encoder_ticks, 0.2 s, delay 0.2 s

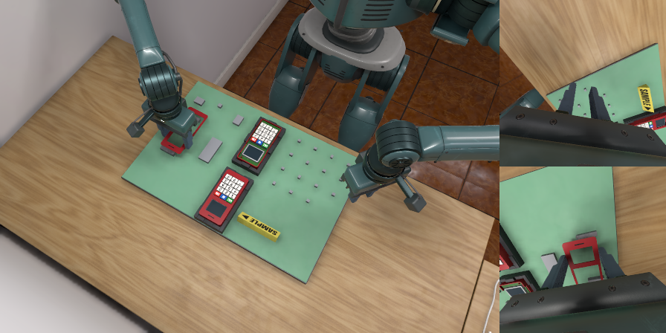R joints 93 47 -110 98 -90 72 -130, 474 -235 52, 0 0 -100, 0 -100 0, 58. L joints 92 51 -96 113 -91 85 -68, 419 203 114, 0 0 -100, 77 -64 0, 26. Torso joints 419. Base. Camera 791 139 838, -39 -21 -90, -49 87 1
3110,2583,800,3158,1026,2872,573,58,3094,2629,951,3334,1012,3014,1273,26,419,0,0,2048

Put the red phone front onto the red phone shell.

3136,2468,797,3236,1030,2875,760,55,3100,2629,942,3334,1015,3009,1273,26,419,0,0,2048
